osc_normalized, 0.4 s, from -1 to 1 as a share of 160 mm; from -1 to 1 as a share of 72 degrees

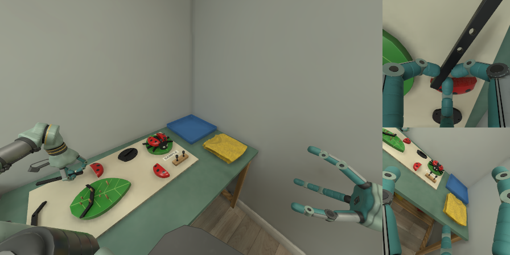R 425 -119 293, 23 97 -12, 96 -20 18, 142, tips 0 -82 147, 71 41 147, -71 41 147. L 198 719 70, 0 0 -100, -30 95 0, 16, tips 0 16 132, 16 -9 132, -12 -5 132. Base. Camera 102 43 585, 75 40 -53, 47 -88 0

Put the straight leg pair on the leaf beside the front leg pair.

[0.000, 0.000, 0.000, 0.000, 0.000, 0.000, -1.00, 0.000, 0.000, 0.000, 0.000, 0.000, 0.000, 0.000, 0.000, 0.000, -0.057, -0.548, 0.007, -0.001, 0.004, -0.453, 0.99, 0.000, 0.000, 0.000, 0.000, 0.000, 0.000, 0.000, 0.000, 0.000, 0.000, 0.000, 0.000]
